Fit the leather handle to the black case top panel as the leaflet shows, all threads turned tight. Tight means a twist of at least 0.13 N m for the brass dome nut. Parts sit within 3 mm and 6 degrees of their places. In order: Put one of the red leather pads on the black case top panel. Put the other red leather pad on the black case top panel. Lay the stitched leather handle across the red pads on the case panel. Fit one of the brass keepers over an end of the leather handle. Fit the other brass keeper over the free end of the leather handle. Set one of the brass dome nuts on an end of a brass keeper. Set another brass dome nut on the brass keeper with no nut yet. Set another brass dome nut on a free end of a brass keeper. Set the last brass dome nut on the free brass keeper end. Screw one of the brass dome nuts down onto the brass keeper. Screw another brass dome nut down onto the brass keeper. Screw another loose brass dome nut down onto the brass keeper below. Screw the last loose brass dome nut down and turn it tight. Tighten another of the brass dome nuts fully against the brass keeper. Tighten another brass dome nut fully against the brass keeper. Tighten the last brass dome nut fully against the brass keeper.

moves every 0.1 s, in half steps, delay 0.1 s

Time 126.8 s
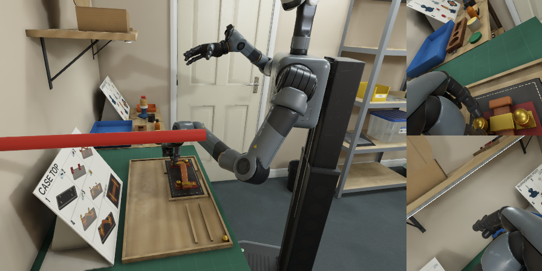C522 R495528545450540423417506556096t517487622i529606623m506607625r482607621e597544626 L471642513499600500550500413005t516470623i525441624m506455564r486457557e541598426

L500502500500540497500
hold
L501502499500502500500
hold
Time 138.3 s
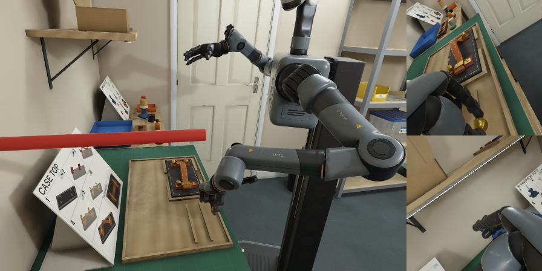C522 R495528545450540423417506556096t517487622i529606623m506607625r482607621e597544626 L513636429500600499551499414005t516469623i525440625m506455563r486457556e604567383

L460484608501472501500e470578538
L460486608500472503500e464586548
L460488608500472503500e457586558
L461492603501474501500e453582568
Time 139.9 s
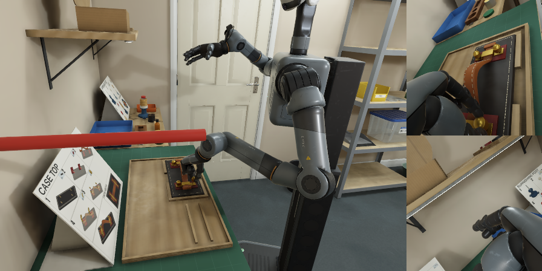C522 R495528545451540423417506556096t517487622i529606623m506607625r482607621e597544626 L496640473500600500579500438005t517469624i525440625m506455563r486457556e588598407

hold
L499502499
L500504500
L500506500
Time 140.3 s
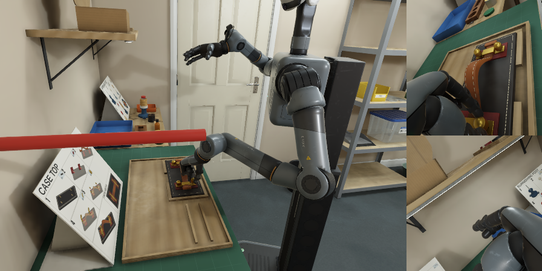C522 R495528545451540423417506556096t517487622i529606623m506607625r482607621e597544626 L495641473500600500579500438005t517469624i525440625m506455563r486457556e587598407

L500506500
L500504500
L500504500
L500506500t502489497i499511496
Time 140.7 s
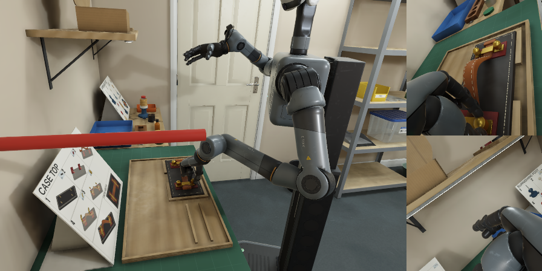C522 R495528545451540423417506556096t517487622i529606623m506607625r482607621e597544626 L495642473500600500579500438005t517469624i525440625m506455563r486457556e588598407

L500506500
L500506500
L500508500
L500500500
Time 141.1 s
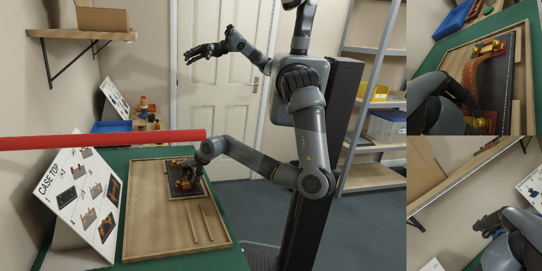C522 R495528545450540423417506556096t517487622i529606623m506607625r482607621e597544626 L495642473500600500579501438006t517470624i525441625m506455563r486457556e588598408

hold
hold
hold
hold
hold
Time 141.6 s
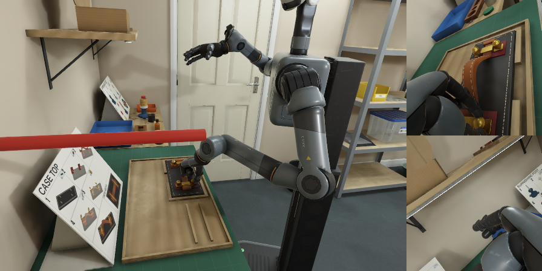C522 R495528545450540423417506556096t517487622i529606623m506607625r482607621e597544626 L495642473500600500579500438006t517469624i525441625m506455563r486457556e588598408

L500502500500512500500
L500502500500540500500
L500502500499564499500
L500504500499572499500
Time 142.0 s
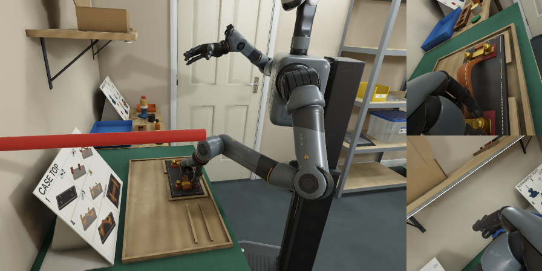C522 R495528545450540423417506556096t517487622i529606623m506607625r482607621e597544626 L495642473500600500559500419005t516469623i525440625m506455563r486457556e579593399

L500504500501562499500
L501502499501534499500
L501502499
hold
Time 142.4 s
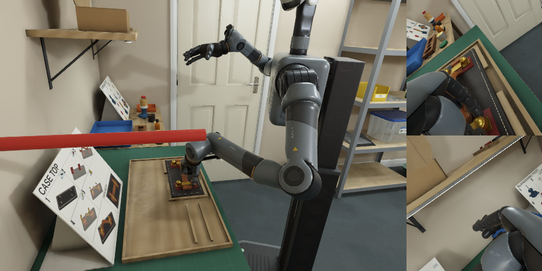C522 R495528545450540423417506556096t517487622i529606623m506607625r482607621e597544626 L495642474500600500534500406005t517469623i525440625m506455563r486457556e569588393

hold
L500500500t502493498i500507498
L500502497t500499500i500501500
Lt500501500i500499500
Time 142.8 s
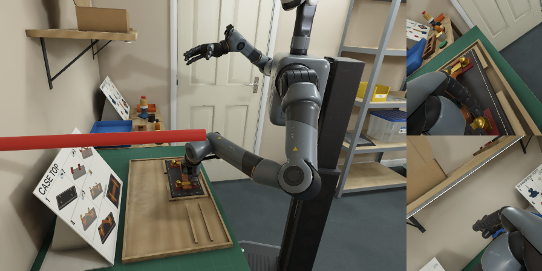C522 R495528545450540423417506556096t517487622i529606624m506607625r482607621e597544626 L495642474500600500534500406006t517469623i525439625m506455563r486457556e569588393

Lt500502500i500499500
Lt500503500i500499499
Lt500503500i500498499
Lt500505500i500494499m500501503r500501503
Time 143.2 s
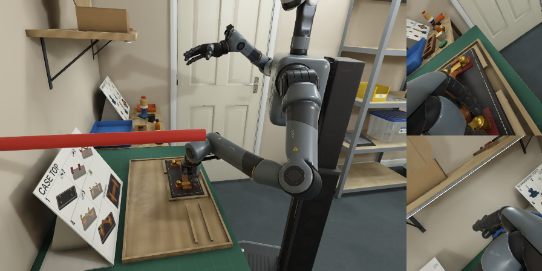C522 R495528545451540423417506556096t517487622i529606623m506607625r482607621e597544626 L495642473500600500534500406010t516472623i525436625m506455563r486457556e569588393

Li501493500m500502507r500502506
Li500496500m500502507r500503507
Lm500500507r500501506
Li500501500m500499505r500500504
